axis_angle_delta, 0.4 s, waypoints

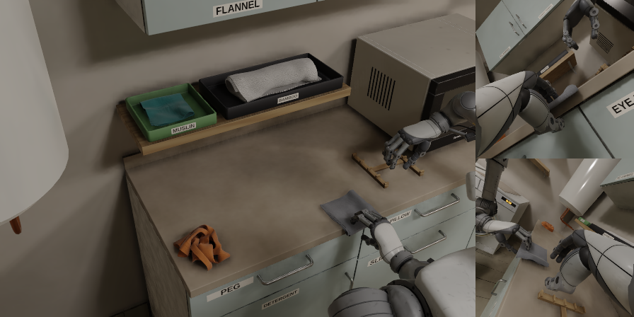R 661 -170 114, -2 37 -93, -6 93 37, 42, tips 14 22 134, 25 80 136, 6 80 135, -12 80 132. L 555 -27 -11, 81 25 -53, -51 -15 -85, 43, tips 14 -22 134, 25 -82 136, 6 -82 135, -12 -80 131. Base. Camera -330 543 996, 78 -18 -61, -23 -97 -1

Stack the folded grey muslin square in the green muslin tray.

right position: 0.0 0.0 0.0; gripper: 4.2; thumb: 0.0 0.0 0.0; index: 0.0 0.0 0.0; middle: 0.0 0.0 0.0; ring: 0.0 0.0 0.0
left position: 0.3 0.1 0.6; gripper: 3.1; thumb: 0.1 -0.5 0.0; index: 0.0 0.9 0.0; middle: 0.0 0.8 0.0; ring: 0.0 0.8 0.0
base: 0.0 0.0 0.0
